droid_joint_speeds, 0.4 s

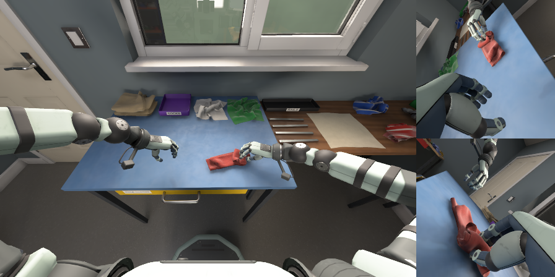R joints 109 69 48 113 -2 -28 -104, 456 -147 840, 17 54 -82, 25 78 57, 7, tips 13 25 104, 19 46 106, 3 45 106, -11 42 103. L joints 157 34 12 125 1 -21 -72, 422 154 889, 1 0 -100, -43 90 -1, 36, tips 13 -15 104, 18 -64 105, 3 -63 105, -11 -64 102. Torso joints 598. Base. Head 0 49. Camera 130 -1 1328, 66 0 -75, 0 -100 0

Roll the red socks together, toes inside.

[-0.01, -0.01, 0.00, -0.01, -0.01, 0.00, 0.01, 1.00, 0.003, 0.025, -0.006, -0.001, -0.020, -0.009, 0.001, -0.004, -0.005, 0.000, 0.000, 0.000, 0.00, 0.00, 0.00, 0.00, 0.00, 0.00, 0.00, 0.56, 0.000, 0.000, 0.000, 0.000, 0.000, 0.000, 0.000, 0.000, 0.000, 0.000, 0.000, 0.000, 0.000, 0.000, 0.000, 0.000, 0.00, 0.00]
